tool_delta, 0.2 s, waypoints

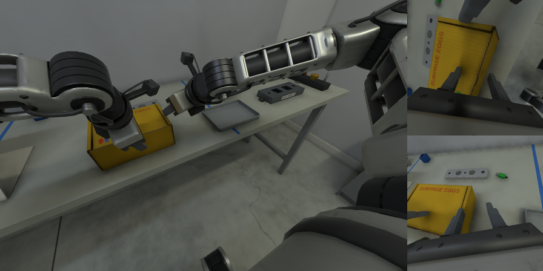R -93 243 400, -60 63 50, 65 1 76, 50. L -177 261 290, -10 87 49, 50 46 -73, 60. Base. Head -28 42. Camera 337, 0 67 74, 100 0 0

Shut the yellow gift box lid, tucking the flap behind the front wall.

R505503495498498499500 L502492488499500500499 B500500500
